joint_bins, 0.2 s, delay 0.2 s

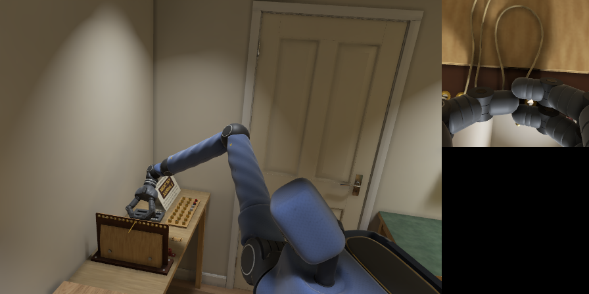R joints 15 116 -65 81 12 80 -27, 432 -873 223, 34 73 -59, -91 42 0, 0, tips 0 -8 157, 15 6 159, -15 8 160. Torso joints 646. Base. Camera 442 475 1073, -26 -91 -33, -97 25 7

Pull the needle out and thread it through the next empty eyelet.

128 128 128 128 128 128 128 0 128 126 129 128 130 128 128 129 129 128 128 128 128
